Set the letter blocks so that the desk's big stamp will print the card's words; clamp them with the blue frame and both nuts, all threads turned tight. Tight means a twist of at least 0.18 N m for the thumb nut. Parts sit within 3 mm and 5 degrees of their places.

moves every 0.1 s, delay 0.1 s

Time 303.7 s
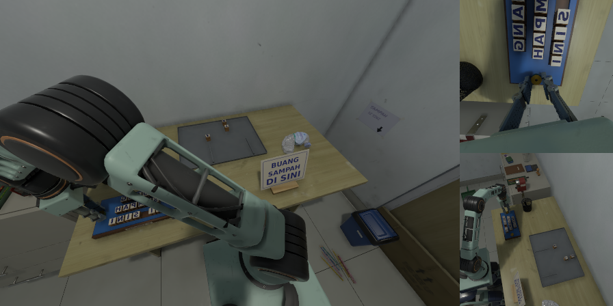C549 R382640299501600500538500408025e458529279

R500500500500538500500
R500499500500521500500
R500499500500507500500
hold
hold
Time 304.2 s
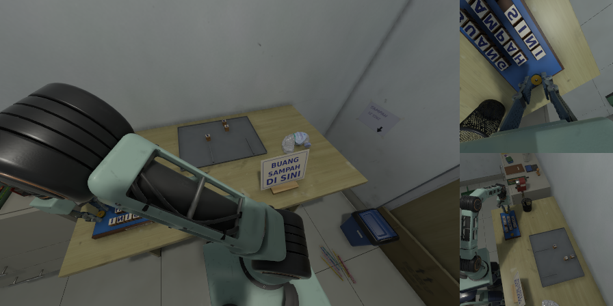C549 R382640299500600500493500400025e457529276

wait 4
R500498500500500500510
R500498500500500500508
hold
hold
R500501500500493500500
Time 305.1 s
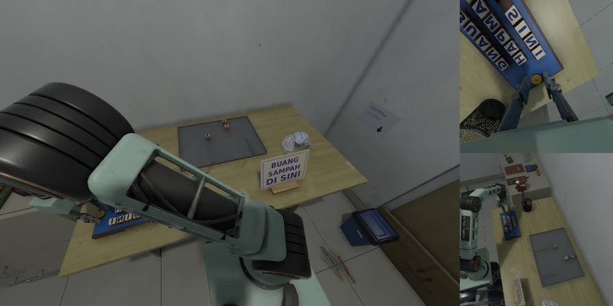C549 R382639299500600500493500400033e457529276

R500501500500479500500
R501501500500463500500
R500500500500451500500
R500500500500445500500
R500500500500442500500
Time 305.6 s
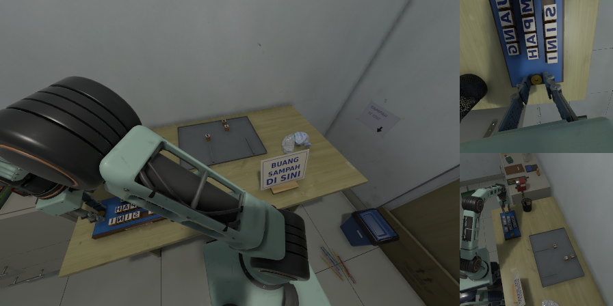C549 R382639299500600500559500420033e458529281

R500500500500441500500
R500500500500442500500
R500500500500442500500
R500500500500442500500
R500500500500442500500
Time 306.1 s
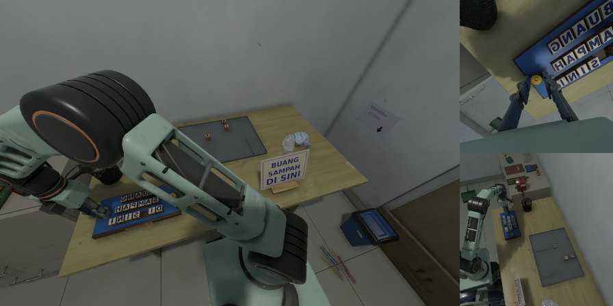C549 R382639299500600500599500516033e460529289

R500500500500442500500
R500500500500442500500
R500500500500441500500
R500500500500442500500
R500500500500442500500
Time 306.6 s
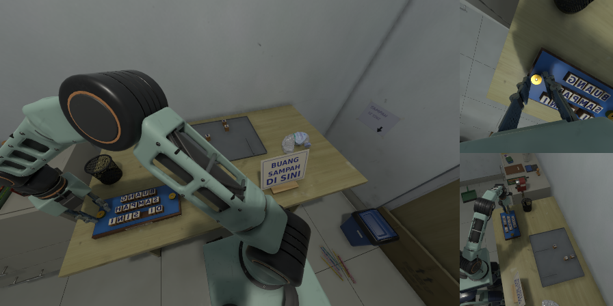C549 R382639299500600500532500595033e462531297

R500501500500442500500
R500500500500441500500
R501500500500442500500
R500500500500442500500
R500500500500441500500e502511517
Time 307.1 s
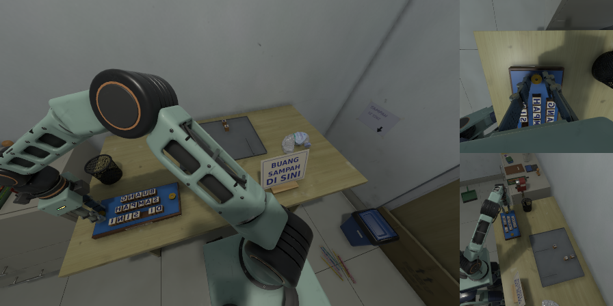C549 R382639298500600500431500573033e463535304

R500501500500442500500
R500500500500442500500
R500500500500442500500
R500500500500446500500
R500501500500456500500
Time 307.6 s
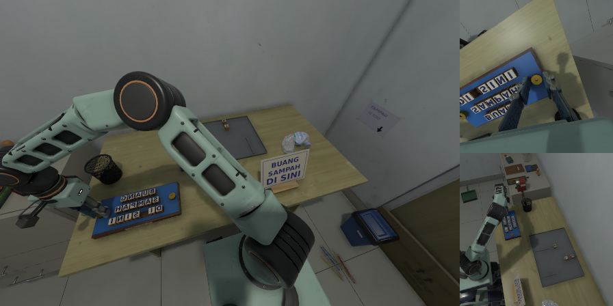C549 R382639298500600500403500475033e464540312

R499500500500471500500
R500500500500487500500
hold
hold
hold
hold
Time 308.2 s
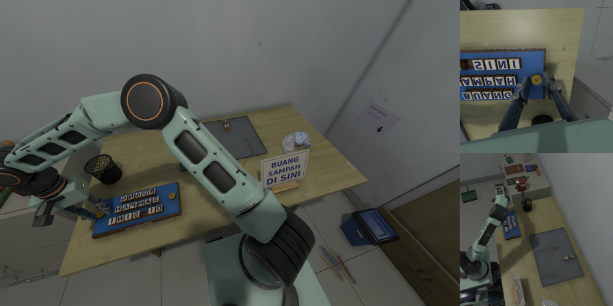C549 R382639298500600500413500451033e464542314

hold
R500501500
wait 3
R500500500500500500467
hold
hold
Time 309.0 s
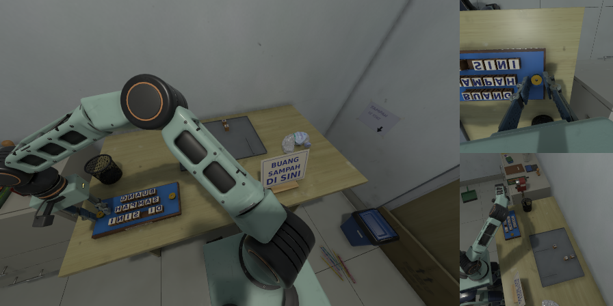C549 R382639298500600500413500451026e464542314

hold
R500500500500504500500
R500500500500511500500e500499500
R500500500501524500500
R500500500501539500500
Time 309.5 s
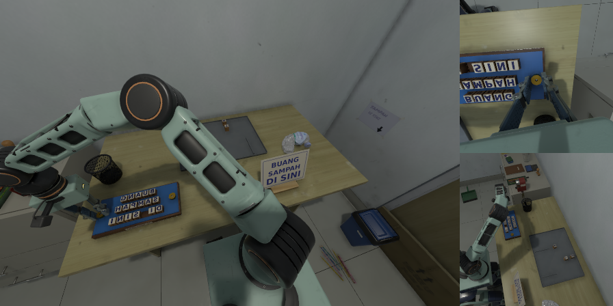C549 R382639298500600500408500461025e464541313

R500500500500550500500
R500500500500556500500
R500500500500559500500
R500499500500560500500e499491487
R500499500500559500500
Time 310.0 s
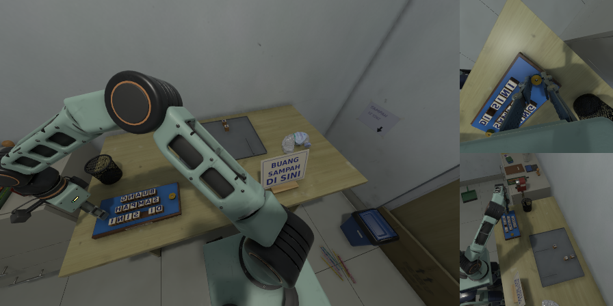C549 R382640298500600500417500555025e463536306

R501499500500559500500
R501499500500559500500
R501499500500559500500
R501499500500559499500
R501499500500559499500
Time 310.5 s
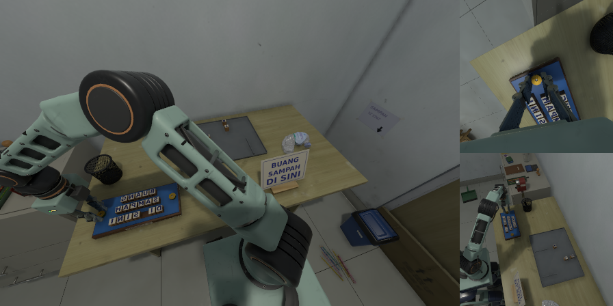C549 R382640299500600500511500599025e462532297

R501499500500559500500
R501499500500559500500
R501499500500559500500
R501499500500559500500
R500499499500559500500e497498487
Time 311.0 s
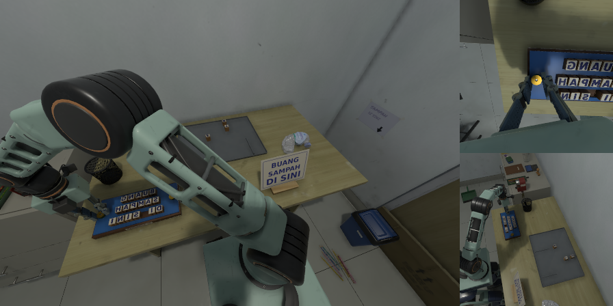C549 R382640299500600500593500536025e460529288

R500499499500559500500
R500499500500558500500
R500499500500555500500
R500499500500546500500
R500499500500532500500
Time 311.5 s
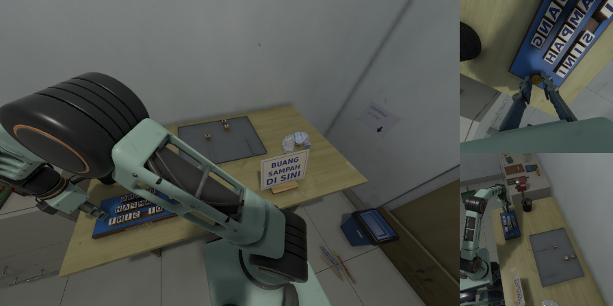C549 R382640299500600500578500437024e459529281

R500499500500518500500
R501499500500508500500
hold
hold
R500499500500511500500
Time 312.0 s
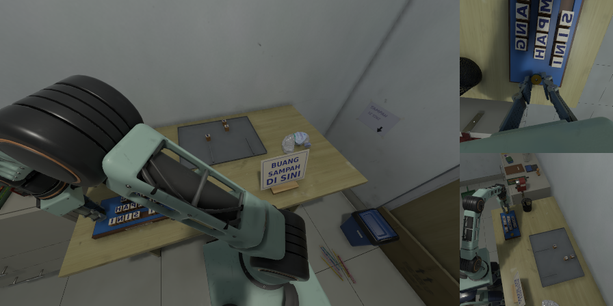C549 R382640299500600500561500421025e459529280

R500499500500520500500
R500500500500516500500
hold
hold
R500500500500520500500
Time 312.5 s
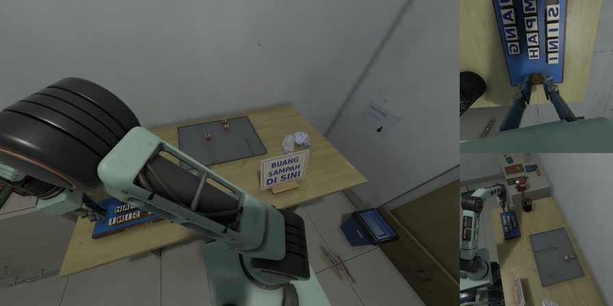C549 R382640299500600500545500411025e458529279

R500500500500536500500
R500500500500527500500
hold
hold
hold
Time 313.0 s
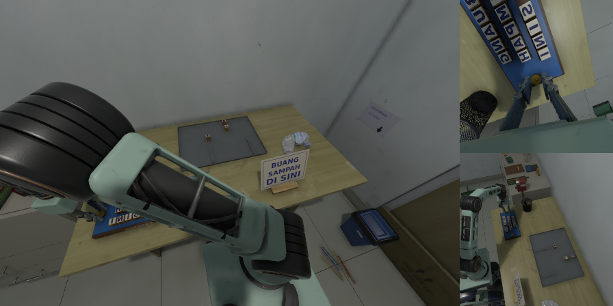C549 R382640299500600500512500401024e457529276

R501500500500516500500
R501500500500528500500
R500500500500521500500
R499500500500508499500
hold
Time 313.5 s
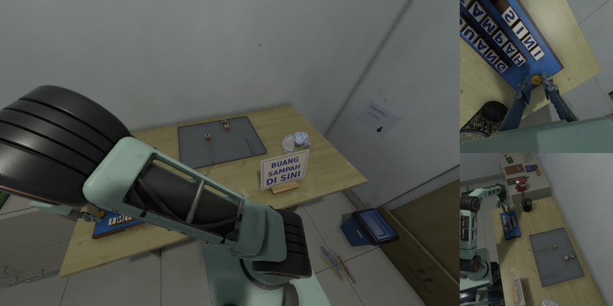C549 R382640299500600500486500401025e457529274

hold
R500500500500501501512
hold
R500500500500500500500
hold
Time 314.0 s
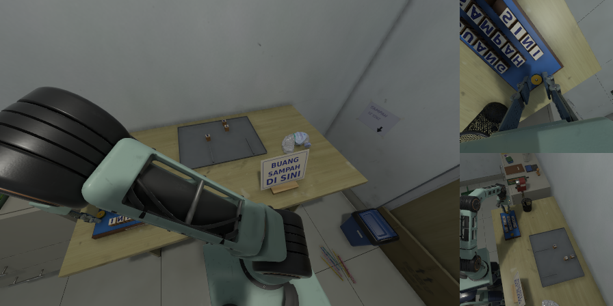C549 R382640299500600500484500401037e457529274

hold
hold
Re502499505
Re503499509
R500496501
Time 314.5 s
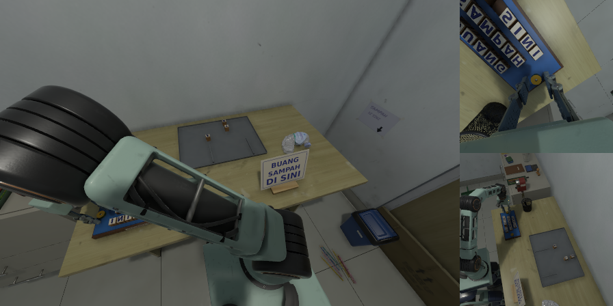C549 R382640299501600500485500401037e457529276

R500492500
R500487500e503496493
R500485500
R502484494500498500500
R506486488500497500500
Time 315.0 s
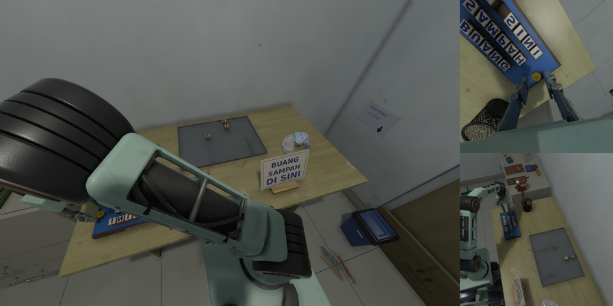C549 R383633298500600500486500401037e459526274

R512481475500494500500
R517473463501490500500
R520467456501488500500
R522467454500487499500
R522468455500488499500
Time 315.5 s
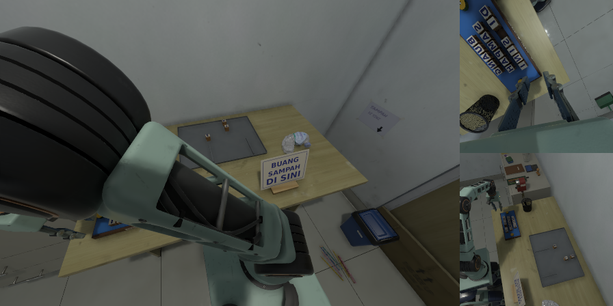C549 R391619279500600501504501400037e473515266

R521468456500488499500
R517473464499490499500
R511482475499493499500
R506491487
R503496495500499499500
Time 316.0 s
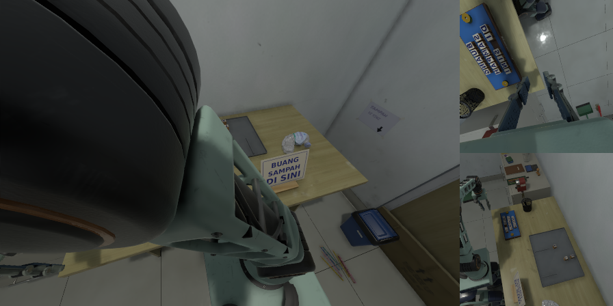C549 R399606262500600501519501402037e483509262

hold
R499501500
hold
hold
hold
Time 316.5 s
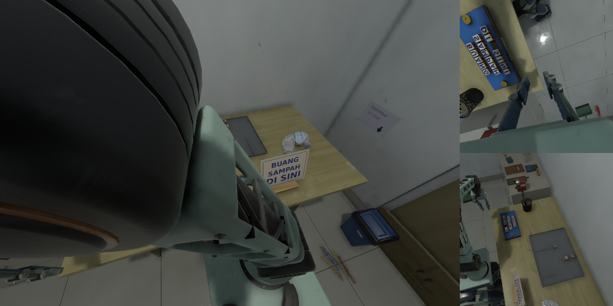C549 R399606262501600501519501402037e483509262

hold
hold
hold
hold
hold
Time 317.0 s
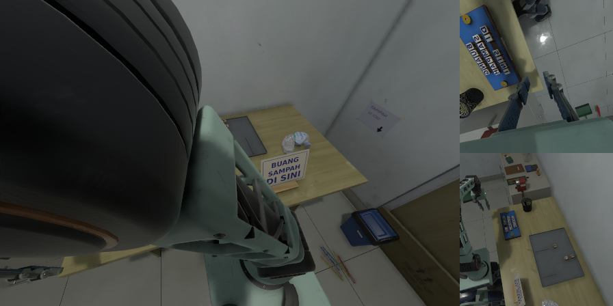C549 R399606262501600501519501402037e483509262

hold
hold
hold
hold
hold
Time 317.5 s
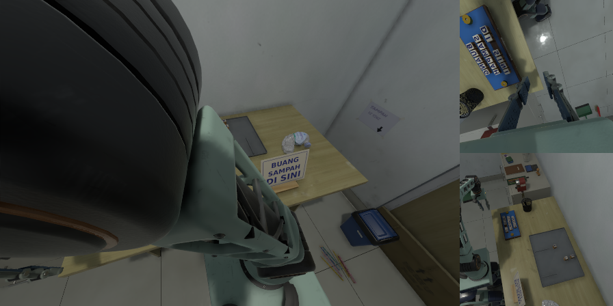C549 R399606262501600501519501402037e483509262

done
